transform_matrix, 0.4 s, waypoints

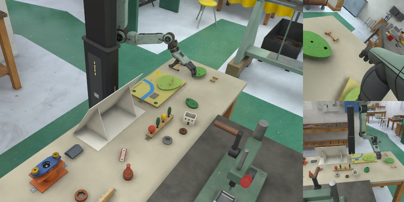R 260 -420 76, -2 -3 -100, 15 -99 2, 115, tips 19 -42 127, 27 154 127, 5 154 128, -16 155 123. Base. Camera -1216 -1277 1121, 63 47 -62, 64 -76 8
matrix: 0.988 0.155 -0.016 0.260 0.154 -0.988 -0.025 -0.420 -0.020 0.023 -1.000 0.076; gripper: 0.115; thumb: 0.019 -0.042 0.127; index: 0.027 0.154 0.127; middle: 0.005 0.154 0.128; ring: -0.016 0.155 0.123
base: 0.000 0.000 0.000

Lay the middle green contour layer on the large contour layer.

matrix: 0.967 0.256 0.000 0.419 0.256 -0.967 0.002 -0.462 0.001 -0.002 -1.000 0.089; thumb: 0.019 -0.043 0.126; middle: 0.005 0.155 0.128
base: 0.000 0.000 0.001
